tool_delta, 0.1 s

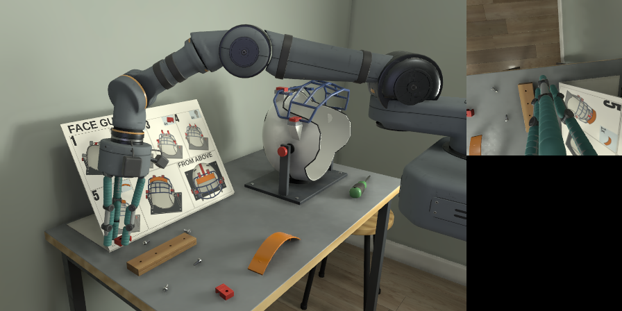R -241 412 712, -15 97 -18, -99 -14 7, 24. Camera 472, 0 31 95, 100 0 0

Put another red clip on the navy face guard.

R469481458488492509495
